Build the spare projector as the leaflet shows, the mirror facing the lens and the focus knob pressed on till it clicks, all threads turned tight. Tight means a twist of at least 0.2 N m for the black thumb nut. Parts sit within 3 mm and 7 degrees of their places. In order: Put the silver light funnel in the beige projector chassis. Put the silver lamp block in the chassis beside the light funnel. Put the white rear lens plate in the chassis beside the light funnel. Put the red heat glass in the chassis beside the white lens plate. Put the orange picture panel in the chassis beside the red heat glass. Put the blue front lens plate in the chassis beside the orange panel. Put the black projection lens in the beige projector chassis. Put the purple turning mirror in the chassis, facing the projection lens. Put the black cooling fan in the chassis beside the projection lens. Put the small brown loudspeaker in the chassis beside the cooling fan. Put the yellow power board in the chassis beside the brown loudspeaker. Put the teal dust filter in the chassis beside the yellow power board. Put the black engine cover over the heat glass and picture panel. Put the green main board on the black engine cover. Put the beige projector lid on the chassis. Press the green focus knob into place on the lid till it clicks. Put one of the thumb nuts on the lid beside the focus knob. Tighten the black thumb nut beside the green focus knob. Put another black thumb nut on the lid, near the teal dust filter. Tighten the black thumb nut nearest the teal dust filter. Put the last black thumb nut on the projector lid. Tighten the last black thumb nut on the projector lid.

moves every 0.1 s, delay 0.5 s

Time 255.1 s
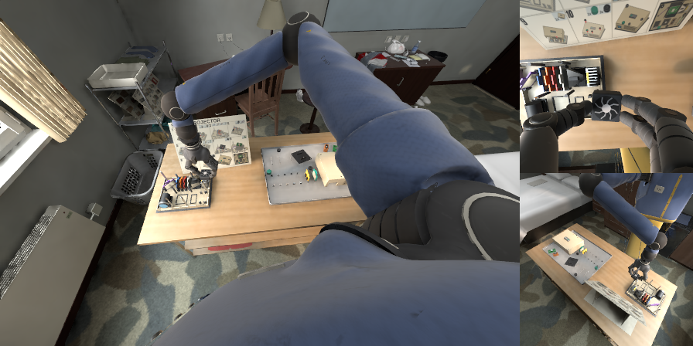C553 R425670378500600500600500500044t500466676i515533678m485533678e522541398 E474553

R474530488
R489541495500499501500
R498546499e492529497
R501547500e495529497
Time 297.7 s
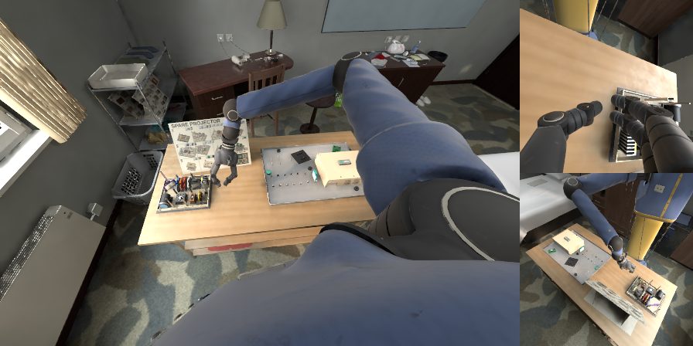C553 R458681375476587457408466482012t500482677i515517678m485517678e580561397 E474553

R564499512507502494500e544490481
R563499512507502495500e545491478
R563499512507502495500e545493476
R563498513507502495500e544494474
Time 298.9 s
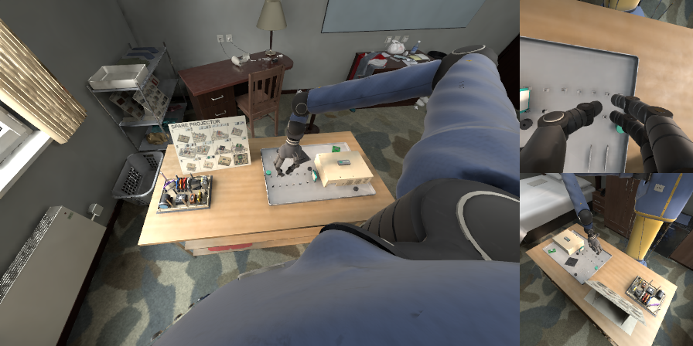C553 R535683392490598484402488485012t500482677i515517678m485517678e634552371 E474553

R534499506505502497500
R524498505503501498500
R516498503
R508498501501500499500
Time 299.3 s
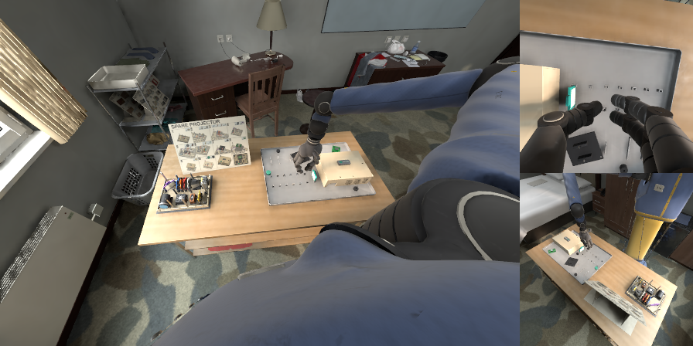C553 R560683398495600493401494487012t500482677i515517678m485517678e650553356 E474553

R503499500
hold
hold
R500498498
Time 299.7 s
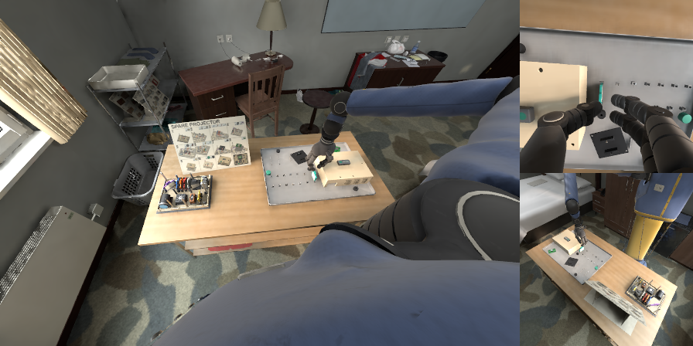C553 R577683401499600499401499489012t500482677i515517678m485517678e659554346 E474553

hold
hold
hold
R499504499
R499510499
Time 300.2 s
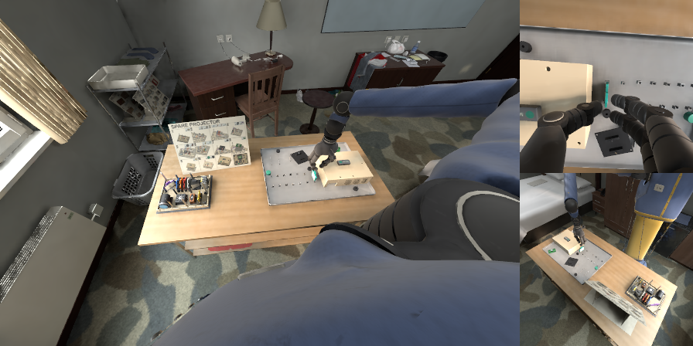C553 R578683402499600500401499489012t500482677i515517678m485517678e659554345 E474553

R499518500501500499500e494501509
R499524500
R499523500
R500519498
R500512499
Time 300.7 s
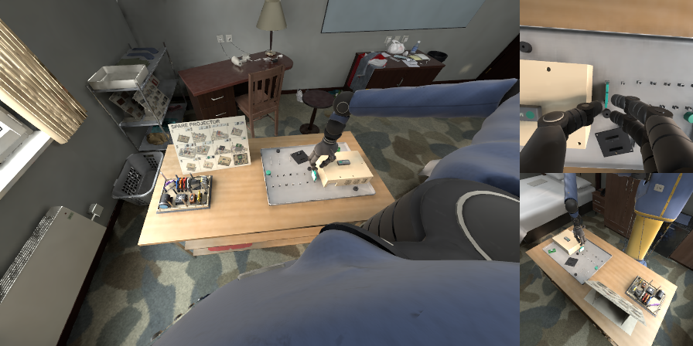C553 R578684402499600500401499489012t500482677i515517678m485517678e659554345 E474553

R499507498
R499502498
Rt500499500
hold
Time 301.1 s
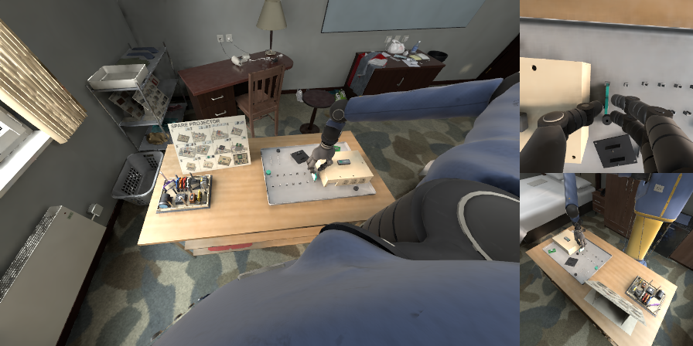C553 R578694402501600500401501489012t500482677i515517678m485517678e656554349 E474553

R500499499
hold
Rt500498500
hold
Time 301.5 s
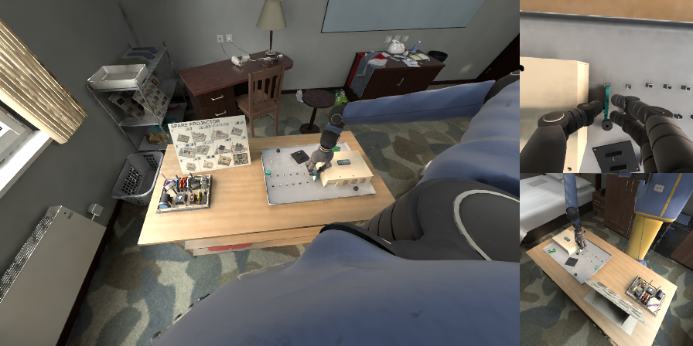C553 R578697402500600501401501489012t500482677i515517678m485517678e655555350 E474553

hold
Rt500503501i500495500m500496500
hold
Rt500503501i500495500
Rt500505500i500495500m500496500
Rt500505500i500495500m500496500
Rt500501500i500499500
Rt500503499i500497499m500499500
Rt500507496i500494497m500496498
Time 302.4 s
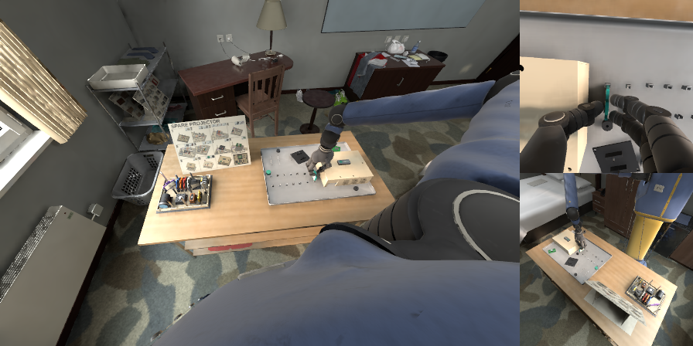C553 R578697402500600501401500489006t500485677i515513678m485514678e656555350 E474553

Rt500512495i500491496m500493497
Rt500513494i500490496m500492496
R500495499
R500488498
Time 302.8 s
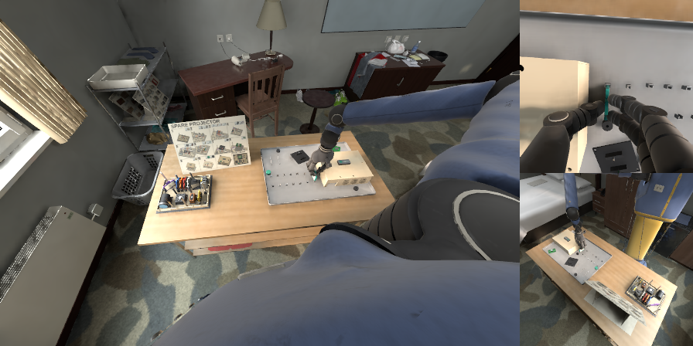C553 R578697402500600501401500489003t500486678i515512679m485512678e656555350 E474553

R498479498m500492497
R496471498i500490496
R486471496
R470480492e489494515
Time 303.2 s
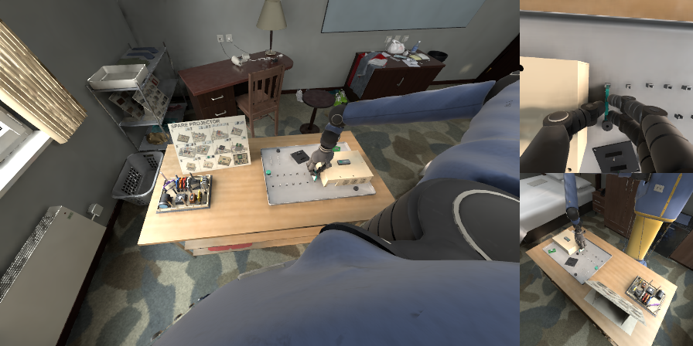C553 R578697402500600501401500489000t500488677i515511678m485511678e656555350 E474553

R453488489e477494528
R441492487499500500500e467495537
R434492484e461497540
R432492483e457498542
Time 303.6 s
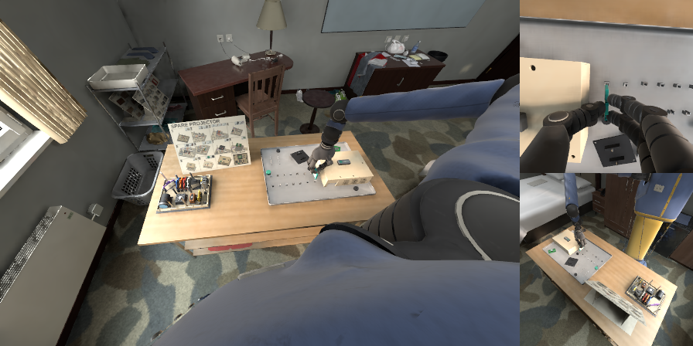C553 R577688402500600501401500490000t500488676i515511678m485511678e657554348 E474553

R432492482500500501500e454498539
R432492483e451498538
R432491483e447499537
R432491483e444500535
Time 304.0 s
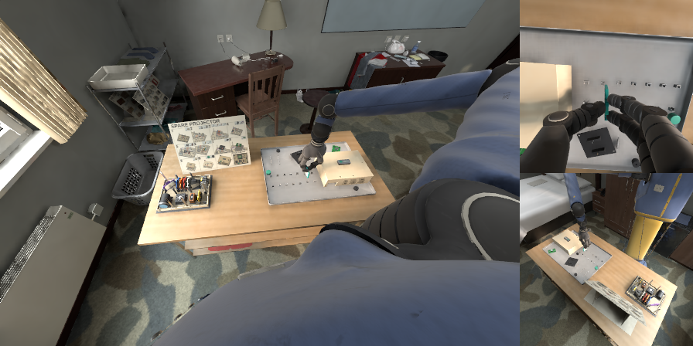C553 R557683398500600501401500490000t500488676i515511678m485511678e644551362 E474553

R432492483
R432492483500500501500
R432492483
R432491483
